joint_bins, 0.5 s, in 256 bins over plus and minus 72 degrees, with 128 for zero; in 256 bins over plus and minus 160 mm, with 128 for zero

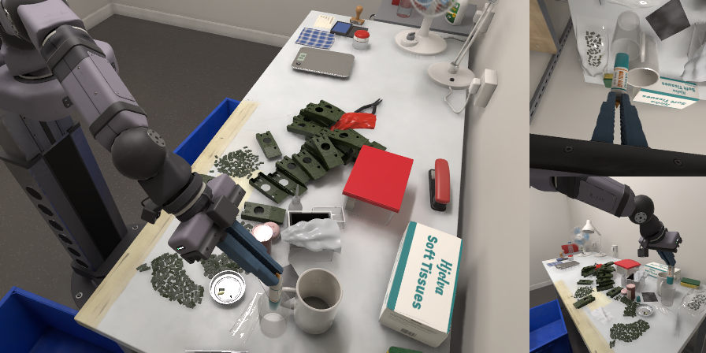R joints 28 61 53 40 31 -57, 754 -263 967, 71 1 -71, -1 100 0, 9. Torso joints 820. Camera 854 -539 1503, -26 64 -73, 93 38 0

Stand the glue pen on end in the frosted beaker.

128 139 127 143 122 112 12 128
